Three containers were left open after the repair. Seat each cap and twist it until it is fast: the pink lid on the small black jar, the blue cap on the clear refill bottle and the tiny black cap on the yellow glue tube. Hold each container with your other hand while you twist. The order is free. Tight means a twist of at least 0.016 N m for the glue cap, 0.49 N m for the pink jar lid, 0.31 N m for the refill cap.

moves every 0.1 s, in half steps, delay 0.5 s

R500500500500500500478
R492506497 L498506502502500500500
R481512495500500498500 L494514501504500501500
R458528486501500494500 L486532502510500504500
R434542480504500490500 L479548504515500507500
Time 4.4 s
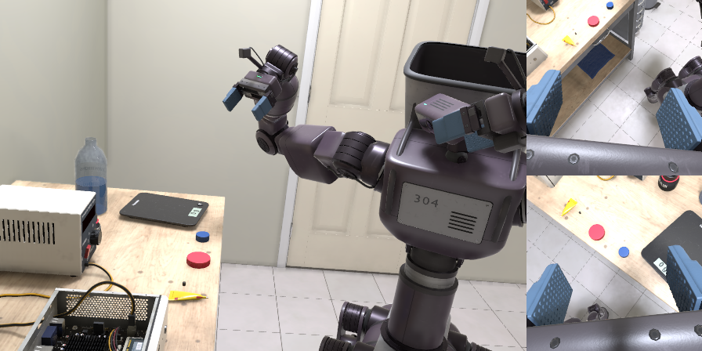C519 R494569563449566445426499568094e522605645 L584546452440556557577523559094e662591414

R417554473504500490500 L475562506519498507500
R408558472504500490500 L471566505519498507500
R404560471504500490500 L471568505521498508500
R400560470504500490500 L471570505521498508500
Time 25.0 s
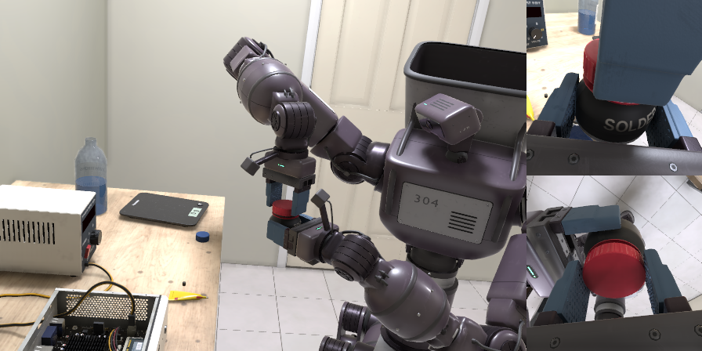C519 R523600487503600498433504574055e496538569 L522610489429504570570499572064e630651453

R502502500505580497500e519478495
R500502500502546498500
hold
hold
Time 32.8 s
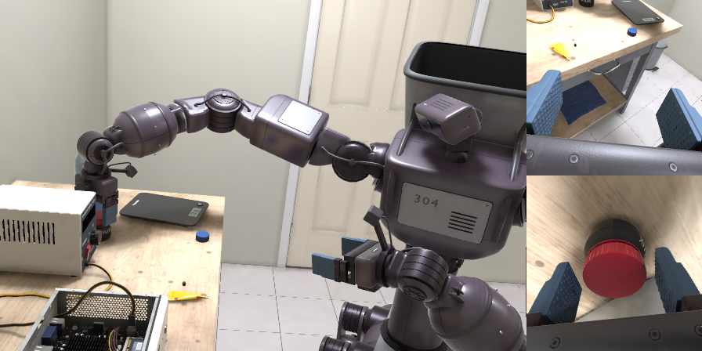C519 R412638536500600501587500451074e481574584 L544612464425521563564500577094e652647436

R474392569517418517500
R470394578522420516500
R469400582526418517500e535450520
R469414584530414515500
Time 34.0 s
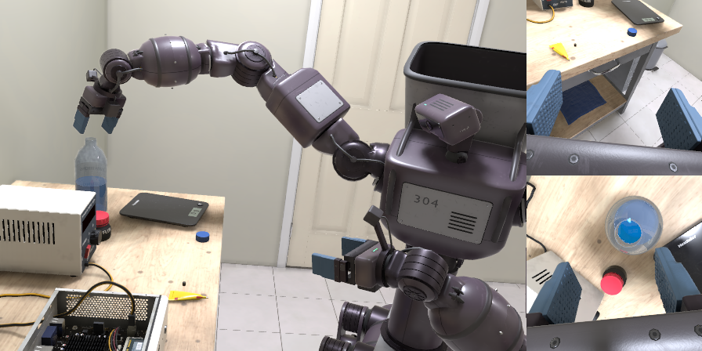C519 R399590569463592511555513582074e498542592 L544612464425521563564500577094e652647436

hold
R500500500
R500500500500500498478
R500502500
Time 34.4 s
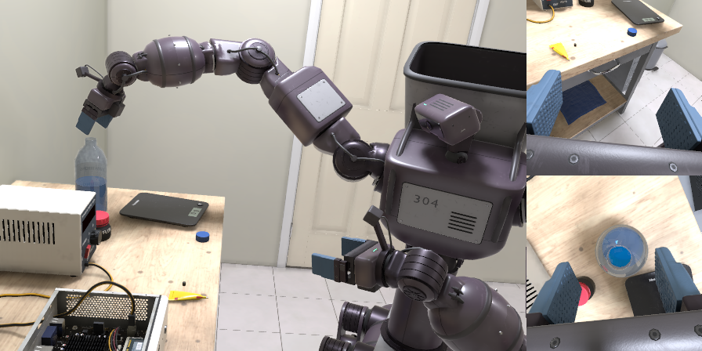C519 R398591573455588513527500596074e500540594 L544612464425521563564500577094e652648436

R498504500500502500500
R498504502500504500500
hold
hold
hold
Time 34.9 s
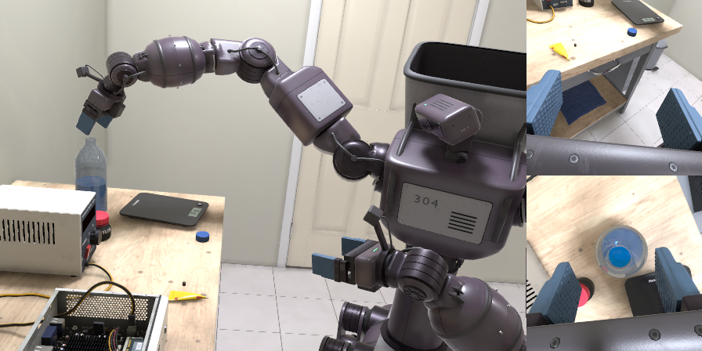C519 R398590573455588513528500596074e500540594 L544612464425521563564500577094e652648436

R496506501
R491514505
R484528509
R482536511500502500500
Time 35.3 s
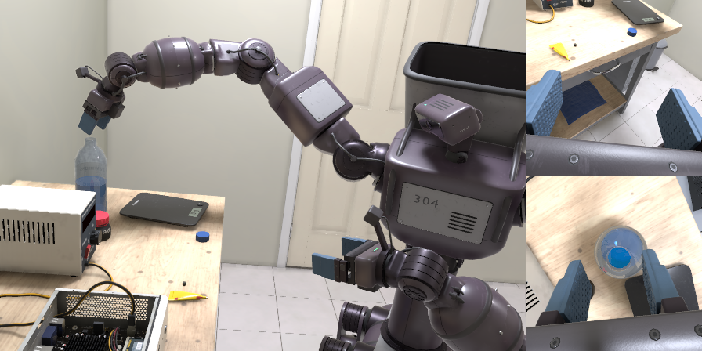C519 R397591573455588514529500596052e499541594 L544612464425521563564500577094e652648436

R486538508
R491534503
R498524502
R500514502
R500506500
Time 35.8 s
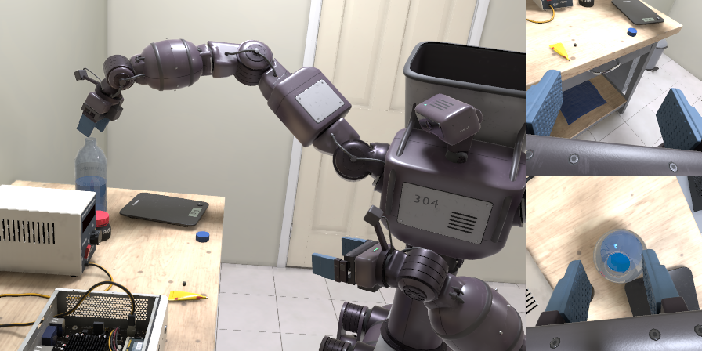C519 R396594574455588514529500596052e498542593 L544612464425521563564500577094e652648436

hold
hold
hold
R500500500500500500475
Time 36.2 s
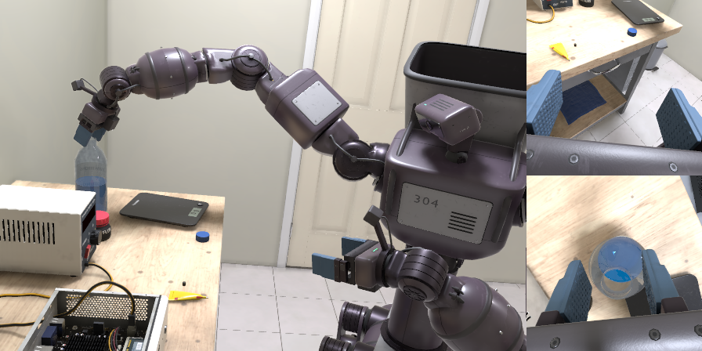C519 R394600575456588514530500595052e496545593 L544612464425521563564500577094e652648436

hold
hold
hold
hold
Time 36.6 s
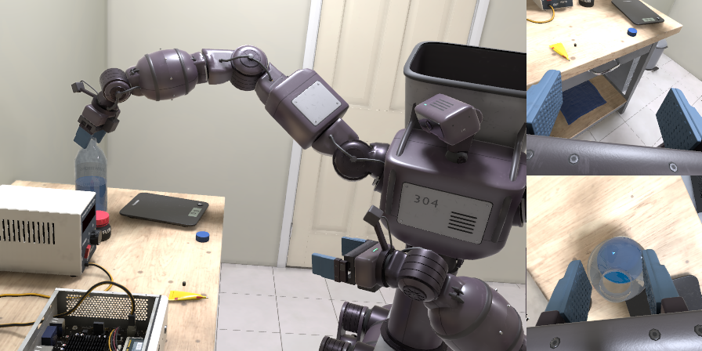C519 R394601575456588514530500595052e496545593 L544612464425521563564500577094e652648436

hold
hold
hold
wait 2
R500490500500498500500
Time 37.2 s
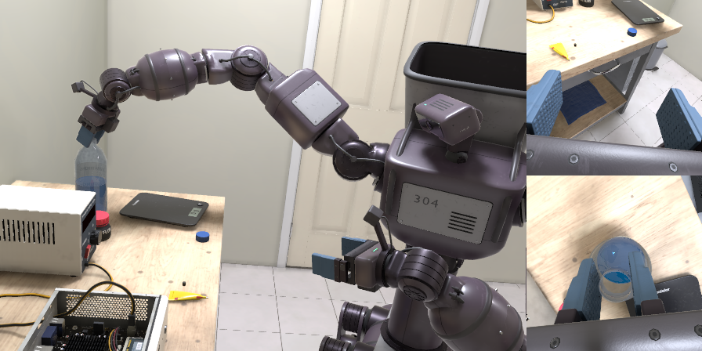C519 R394601575456588514530500595030e496545593 L544612464425521563564500577094e652648436

R503480496500492498500
R515466486501478492500
R529458475502462488500
R548462458502448486500e520482524
R563476442502442486500e525482529
R575490434502446486500
R579494433502452488500
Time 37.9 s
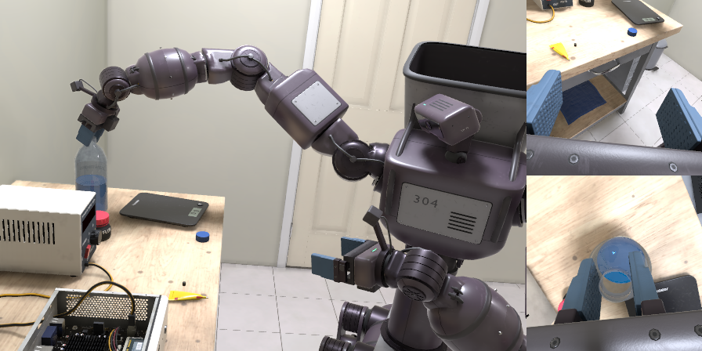C519 R394600575456589513526499596030e496545593 L544612464425522563564500577094e652648436

R581498433499458492500
R580498435499462494500
R580500435499466494500
R580500435499468494500
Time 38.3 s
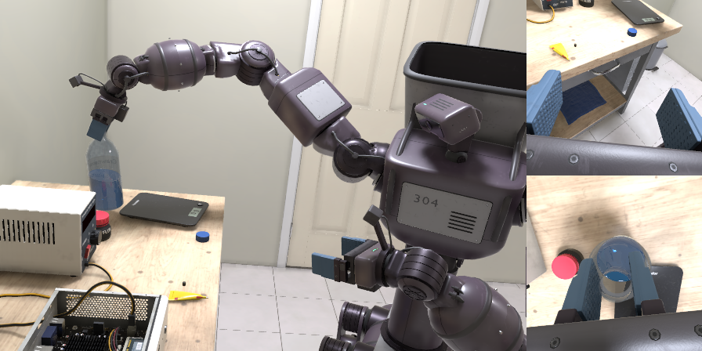C519 R404594566463593501491496600030e500542597 L544612464425522563564500577094e652647436

R582502435499468496500
R582500439497470495500e515494517
R584502440499470496500
R582502439497472495500
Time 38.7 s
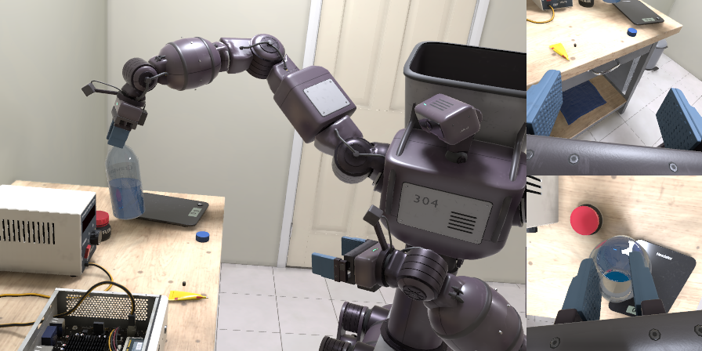C519 R419594553469595491463497593030e506538601 L544612464425522563564500577094e652647436

R582504439498472498500
R583502441496472497500
R583500443498472500500
R583500443496474499500
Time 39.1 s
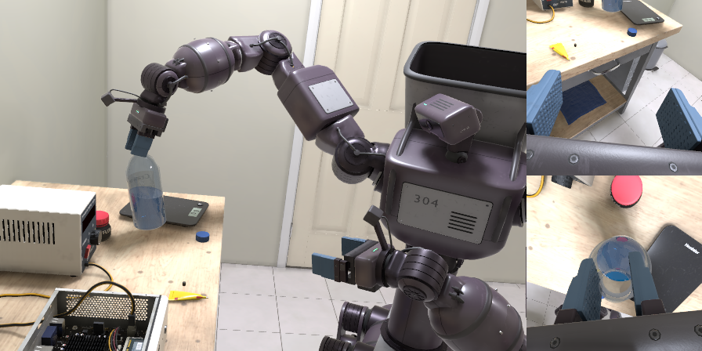C519 R436595540475595484444499583030e510535604 L544612464425521563564500577094e652647436

R583500442496474499500e494508501
R585502442496474497500
R583500443496472499500
R585500444496472499500
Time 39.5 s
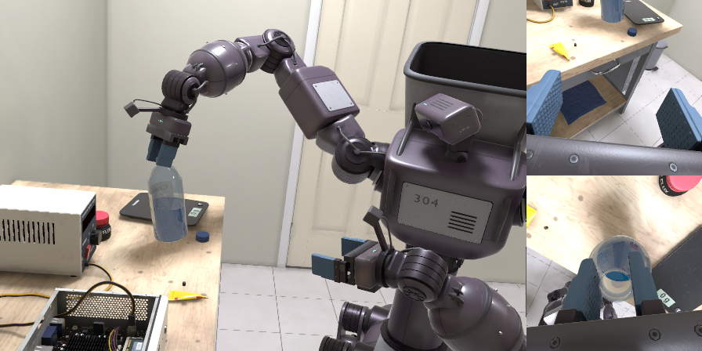C519 R452596528480595477429501570030e512534605 L544612464425521563564500577094e652647437

R585500444496474501500
R585502446496474501500
R583500445494474501500 L498502500
R585498446494472501500 L496504499
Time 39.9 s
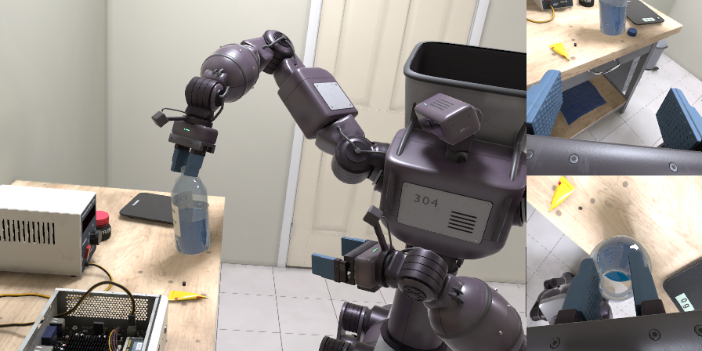C519 R468597517484595472418503557030e512535606 L544612464425522563564500577094e652647437

R585498444494472501500e456532472 L482510497
R585500444494472501500 L468520494500498500500
R583500443494472501500 L457528503
R583500445491472503500 L457534515
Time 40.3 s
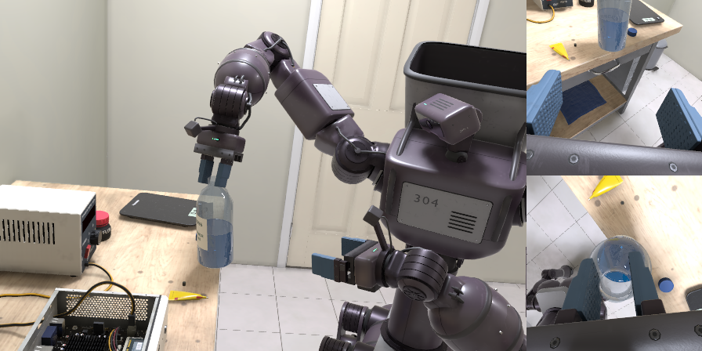C519 R485598505488593466408503540030e509536604 L544612464425522563564500577094e652647437

R578498447491472505500 L468526531
R571498452491474503500 L480520545
R556498461494478501500 L489510541
R539498472494486501500 L493506529
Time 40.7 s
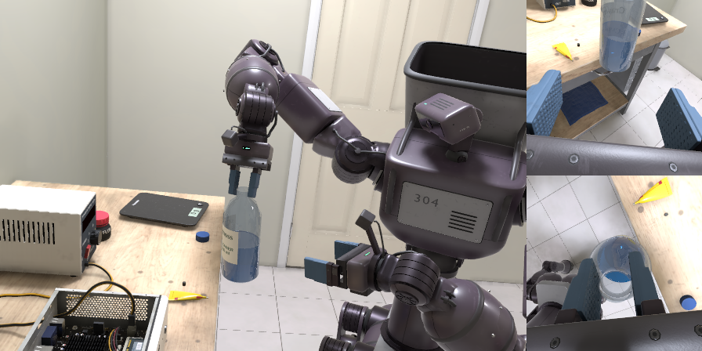C519 R502598494494592460402503522030e501541599 L540615463425522562564500577094e650647437

R523496484496492501500 L496500513
hold
R502498500
hold
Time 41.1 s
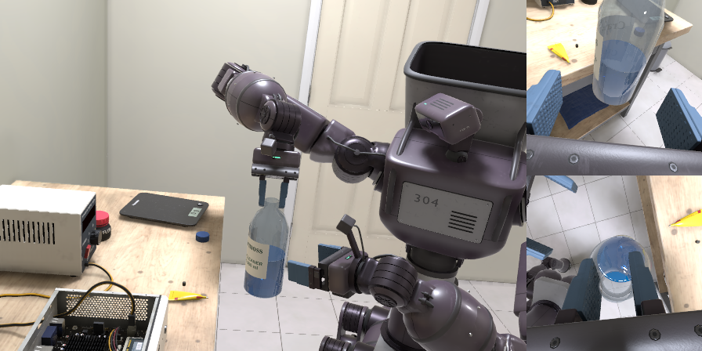C519 R517598484499589455400500503030e488556587 L534620470425521562564500577094e646649441

hold
L495498507
L487498514
L477498524
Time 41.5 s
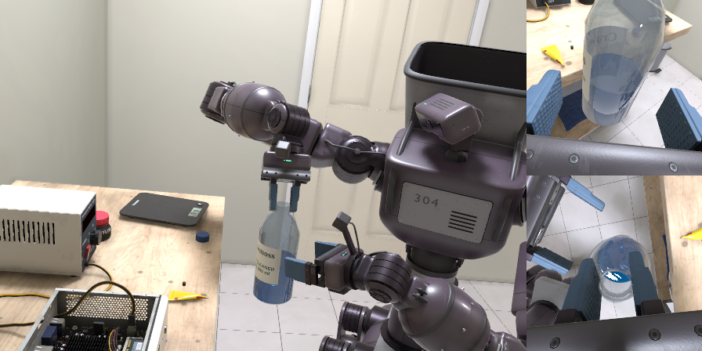C519 R521598481501588453400500498030e481568579 L533620472425521562564500577094e644650442

L468498531
L464498534
L462498534
L466500531
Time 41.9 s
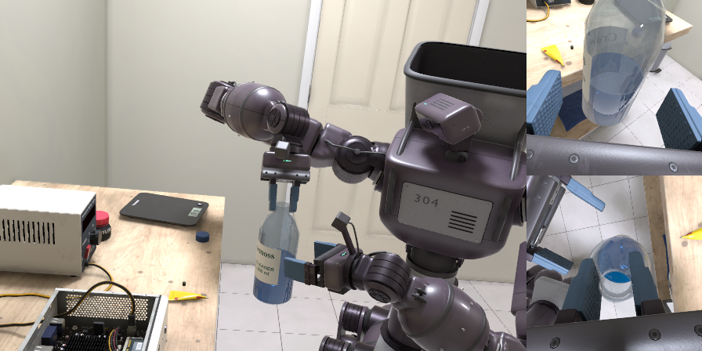C519 R521598481501588453400500498030e481568579 L532620473425521562564500577094e644650442

L469498527
L477500518
L486498512
L495500505
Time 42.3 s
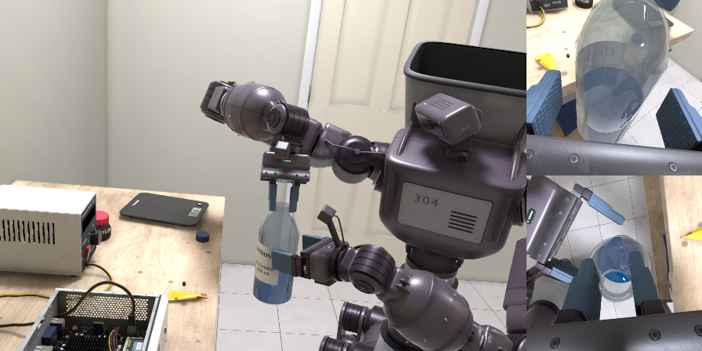C519 R520598481501588453400500498030e481568579 L526620479425521562564500577094e639648444

hold
hold
L500500500
hold
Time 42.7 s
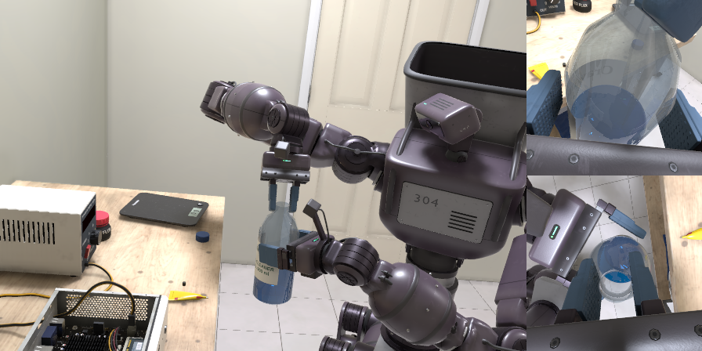C519 R520598481501588453400500498030e481567579 L520619484425521562564500577094e633647447

L500500500500500498485
hold
hold
hold
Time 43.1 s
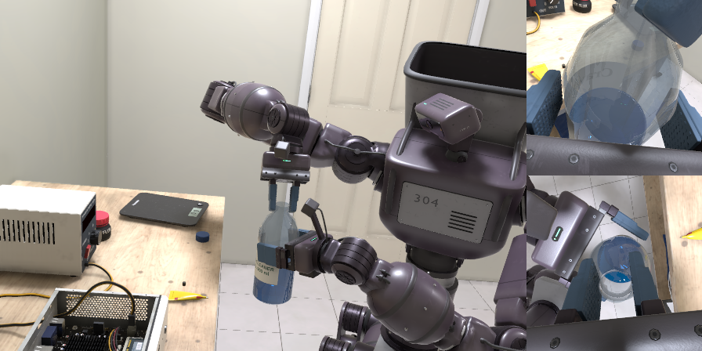C519 R520598481501588453400500498030e481567579 L520619484425521562564500577094e632647447

hold
hold
hold
hold
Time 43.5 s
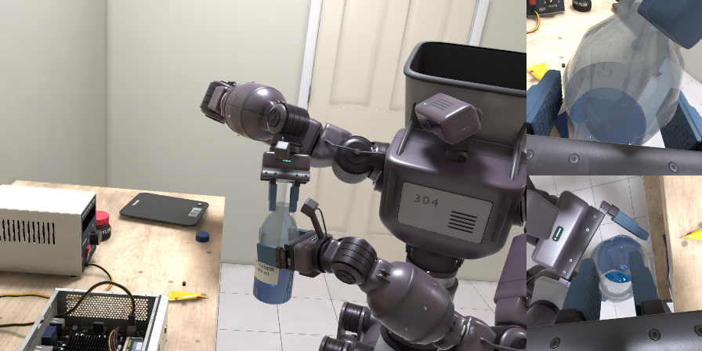C519 R521598481501588453400500498030e481568579 L519619484425522562564499577088e632646447

L500500500500500500505
hold
hold
hold
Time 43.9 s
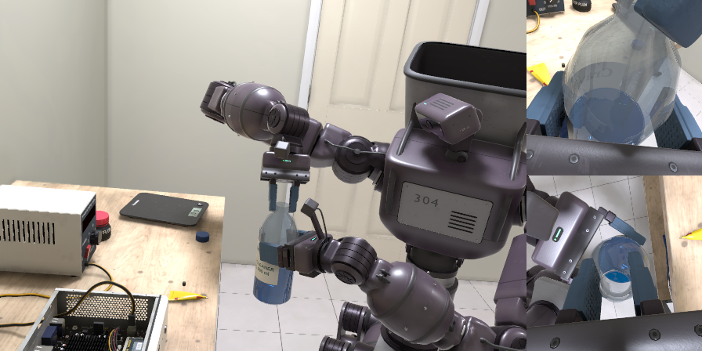C519 R520598481501588453400500498029e481568579 L519619484425522562564500577081e632646447

hold
hold
hold
hold
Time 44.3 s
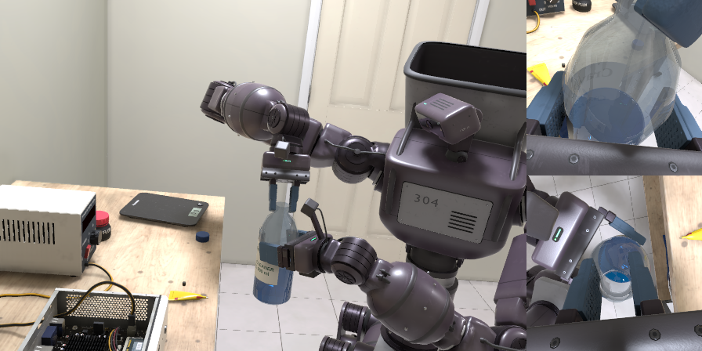C519 R520598481501588453400500498029e481567579 L519619484425522562564500577081e632646447

L500498500500500500492
hold
hold
hold
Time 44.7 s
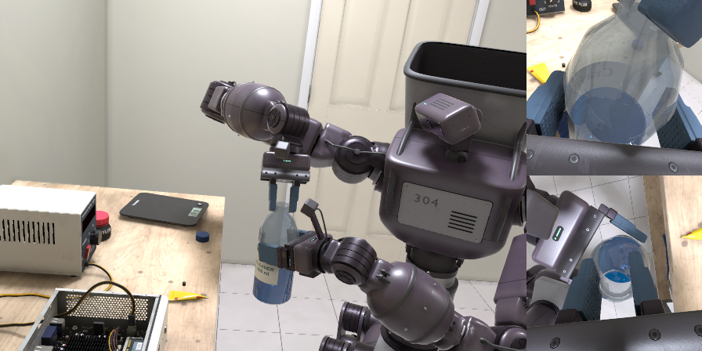C519 R521598481501588453400500498029e481567579 L519619484425522562564500577086e632646447

hold
hold
hold
hold
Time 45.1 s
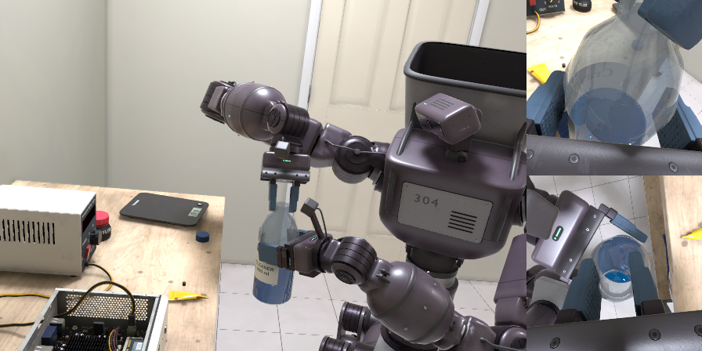C519 R520598481501588453400500498030e481567579 L519619484425522562564500577082e632646447

L500500500500500500505
hold
hold
hold
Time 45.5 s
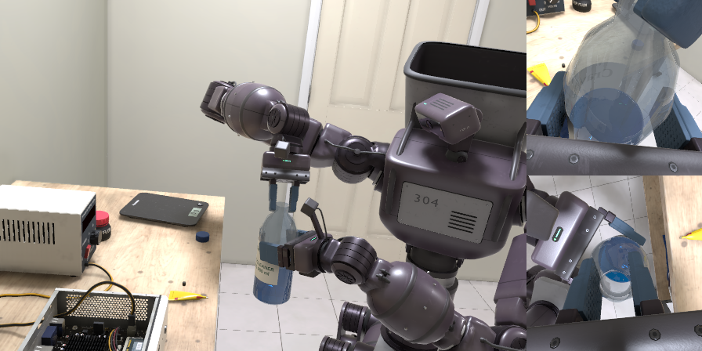C519 R520598481501588453400500498029e481568579 L519619484425522562564500577079e632646447

hold
hold
hold
hold
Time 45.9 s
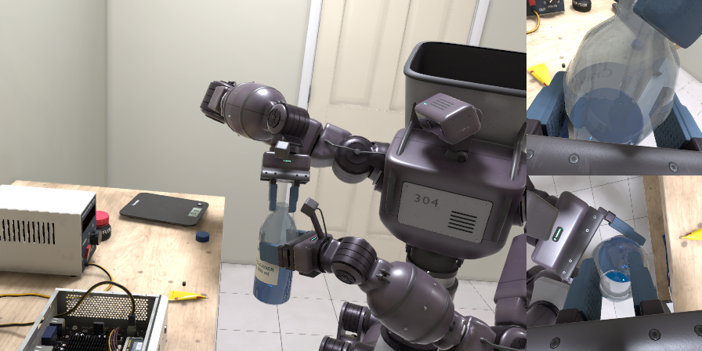C519 R520598481501588453400500498029e481567579 L519619484425522562564500577079e632646447

L502500500500500500492
hold
hold
hold
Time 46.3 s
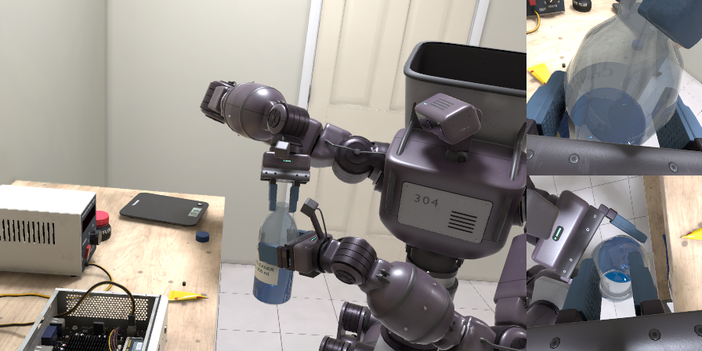C519 R521598481501588453400500498029e481567579 L519619484425522562564500577084e632646447

hold
hold
hold
hold
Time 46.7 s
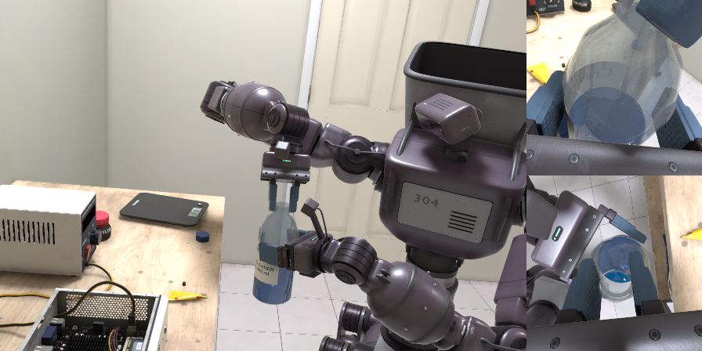C519 R520598481501588453400500498030e481568579 L520619484425522562564500577083e632646447

R500500500500500500523
hold
hold
hold
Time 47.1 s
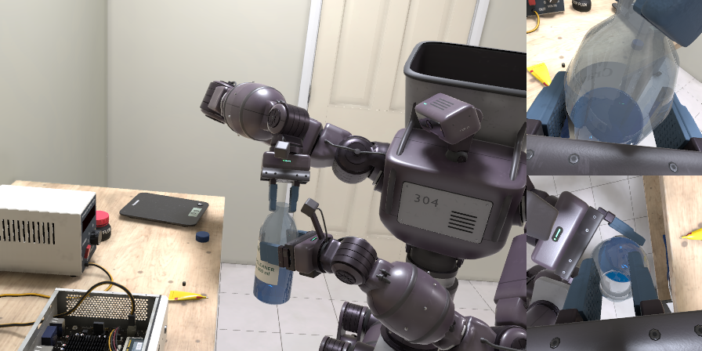C519 R520598481501588453400500498029e481568579 L520619484425522562564500577078e632646447

hold
hold
hold
hold
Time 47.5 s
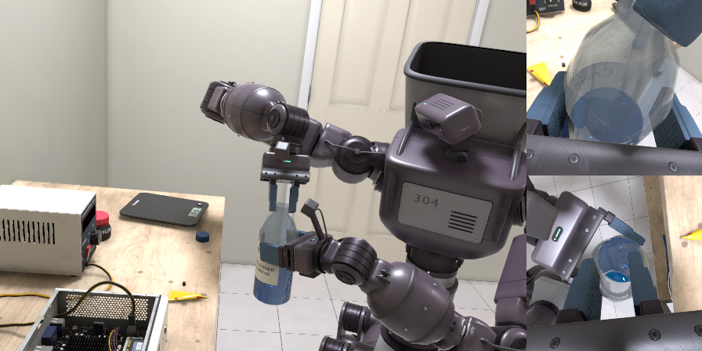C519 R520599481501588453400500498029e481568579 L520620484425522562564500577078e632646447

hold
hold
R502490500
R499480504502498500500
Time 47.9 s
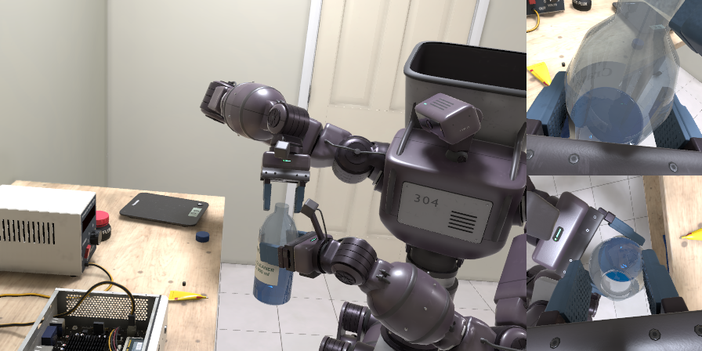C519 R520598481501588453400500498052e481568579 L520620484425522562564500577078e632646447

R491470515507488507500
R481472529512480514500
R472486544513474517500
R466506553516472515500e559408571
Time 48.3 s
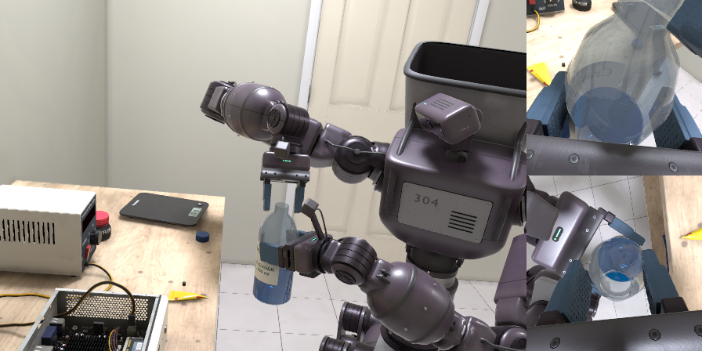C519 R520598481501588453400500498052e481568579 L520620484425522562564500577078e632646447

R461518560516472515500e565418570
R451534571516470513500e569432571
R440550585516470513500e579434573
R439558595514470513500
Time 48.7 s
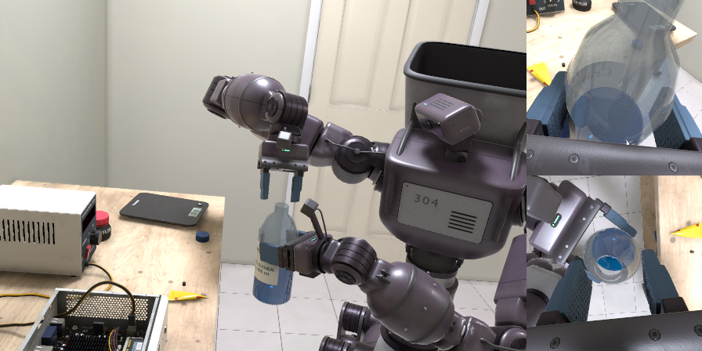C519 R518593484500591458401494489052e483564581 L519620484425522562564500577078e632646447

R439562595514472511500e557470555
R437568591515472509500e541486544
R438570589515474507500e533492534
R439572591515474507500
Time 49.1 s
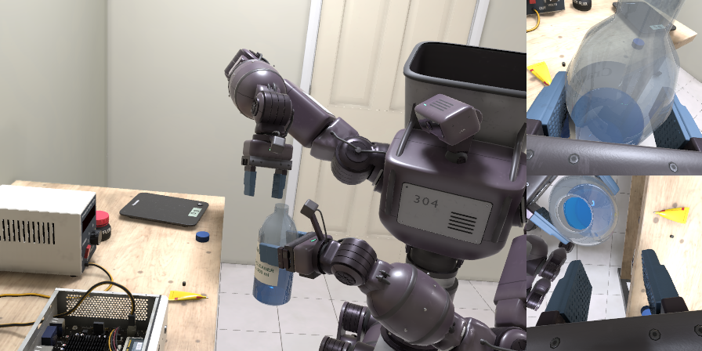C519 R509599497498595468406488468052e495548595 L519620484425522562564499577078e632647447

R442574589517472507500
R442578585517468505500
R445578584518466503500
R450578577518464501500
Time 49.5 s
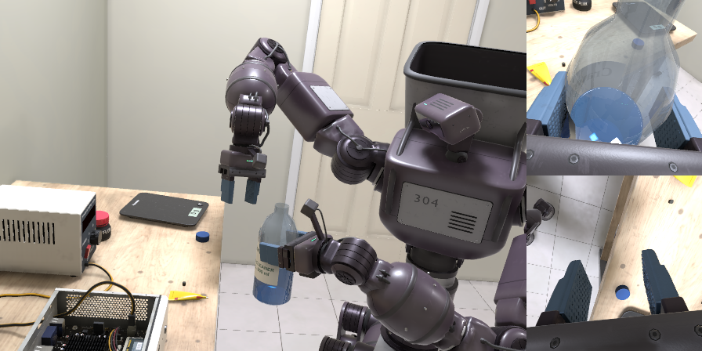C519 R497611516498597477415486449052e508540607 L519620484425522562564500577078e632646447

R458576566520462501500
R472562544516466501500
R485542526512476500500
R494518509506488499500
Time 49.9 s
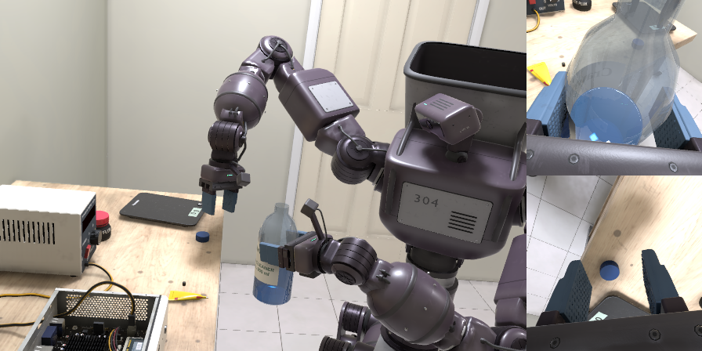C519 R485626533498599487428490432052e512539610 L520620484425522562564500577078e632646447

R499506504
hold
hold
hold
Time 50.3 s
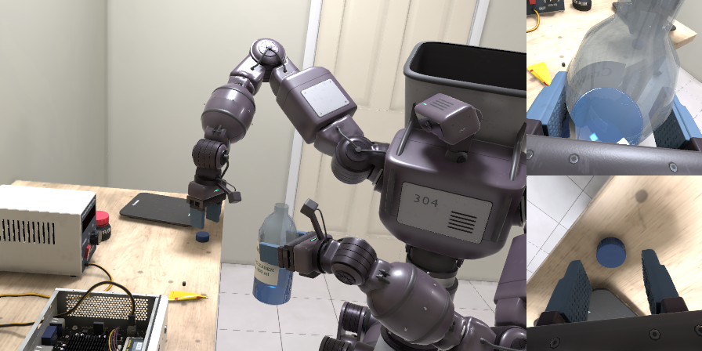C519 R478640545500600498446498416052e508541608 L519620484425522562564500577078e632646447

R500506500
R500516502e494510501
R499528504
R497532504
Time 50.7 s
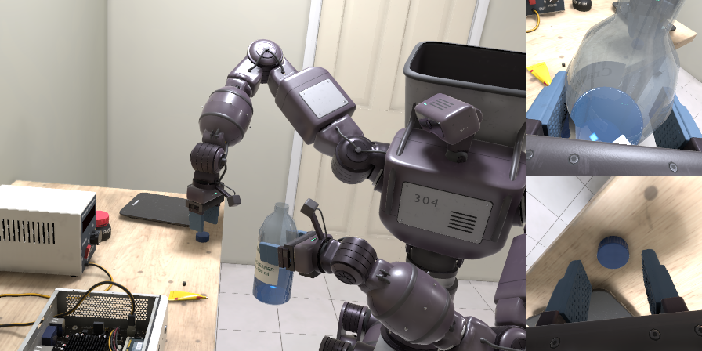C519 R477642546500600500449500414052e506541606 L520620484425522562564500577078e632646447

R500532502
R500528502
R500520500
R500512500
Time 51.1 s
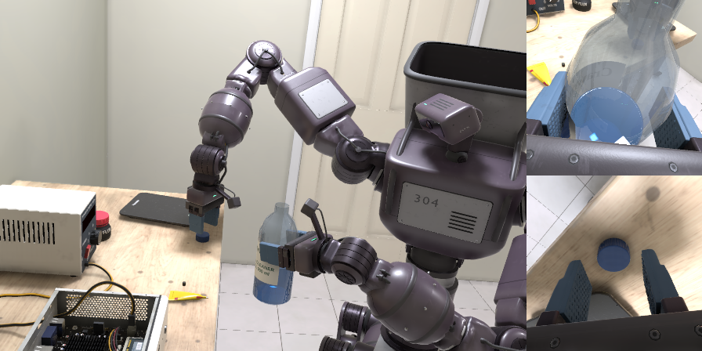C519 R477644546500600500449500414052e505542606 L520620484425522562564500577078e632646447

hold
hold
R500500500
hold
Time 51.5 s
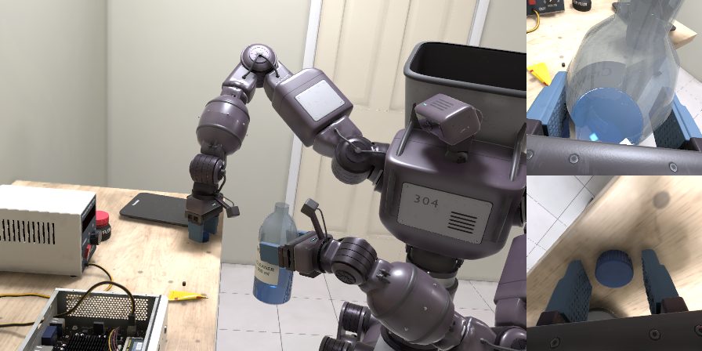C519 R477650546500600500449500414052e502545604 L520620484425522562564500577078e632647447

hold
R500500500500500500474
hold
hold
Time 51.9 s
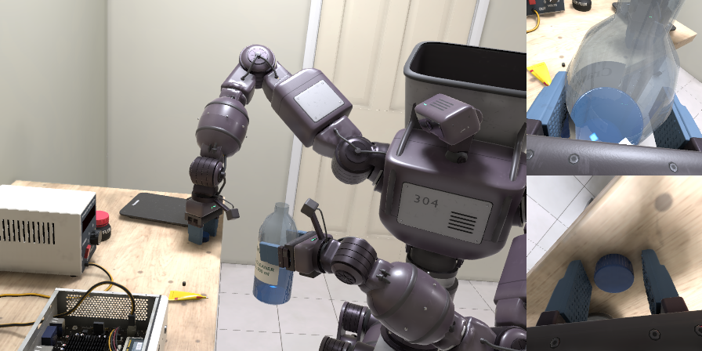C519 R477651546500600500449500414052e502545604 L520620484425522562564500577078e632647447

hold
hold
hold
hold
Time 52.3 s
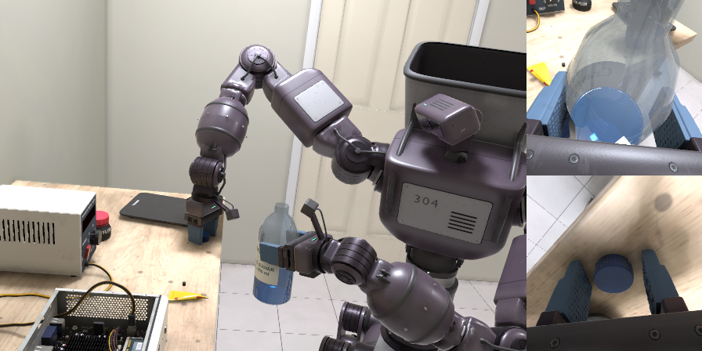C519 R477651546500600500449500414052e501545604 L520620484425522562564500577078e632647447

hold
R500490500500498500500 L499498508
R502480500500492500500 L499500518
R509462495498474500500 L498500536498502500500
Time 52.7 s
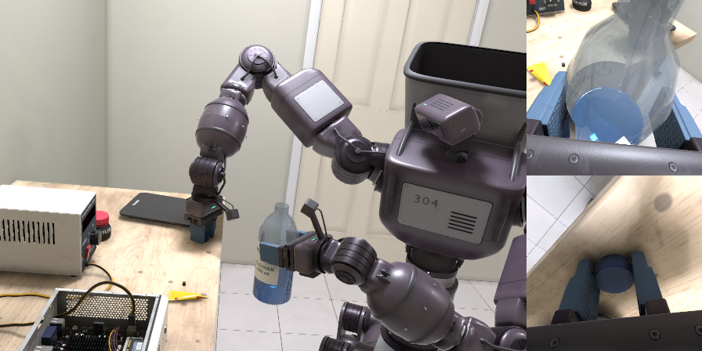C519 R477651546500600500449500414034e501545603 L520620484425522562564500577078e632647447

R516446489498454500500 L498502548496504497500e487502516
R530430477498432500500 L496502556
R547422466498418500500 L498504557499504496500
R559416453498414500500e522500526 L499502542498502498500
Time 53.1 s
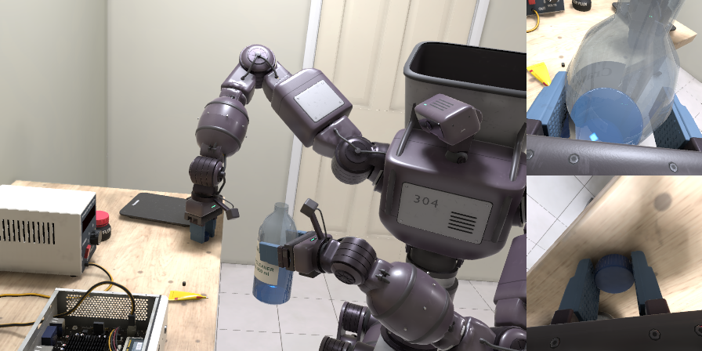C519 R477650546500600500449500414034e502545604 L519620485425522562564500577078e632647447

R563414444498420500500e511510520 L499500526
R563414440498426498500 L500500512
R564414438498430498500
R564416434496432499500 L500496500
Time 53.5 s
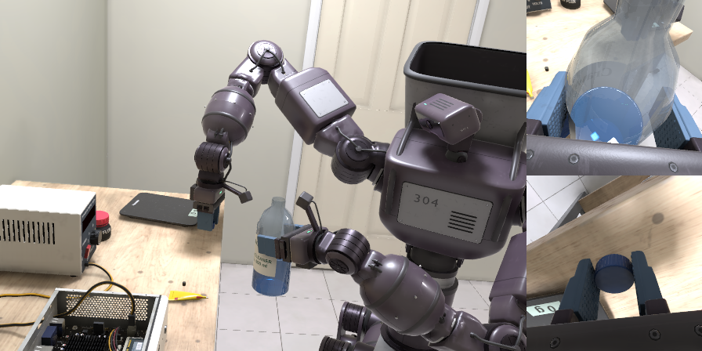C519 R481639543500600499483499402034e506542607 L519621494426524563565500576078e629647450

R563416432496434499500
R561418429498432500500
R560418425498430500500
R558422423496426499500
